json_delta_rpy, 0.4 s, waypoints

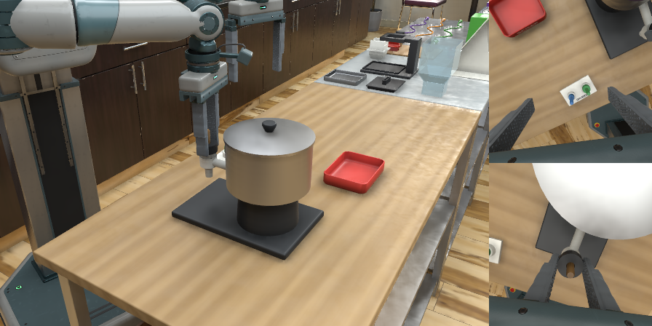R 608 144 147, 0 0 -100, 50 -87 0, 41. L 507 362 245, 0 0 -100, 0 -100 0, 128. Base. Camera 1357 -353 568, -69 55 -46, 63 78 -1

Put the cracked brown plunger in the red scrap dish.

{"right": {"position": {"x": -0.9, "y": -0.2, "z": 2.1}, "rotation": {"roll": 0.0, "pitch": 0.1, "yaw": 31.6}, "grip": 0.24}, "left": {"position": {"x": -0.5, "y": 0.0, "z": 0.2}}, "base": {"forward": 0.1, "left": 0.0, "turn_left": 0.0}}
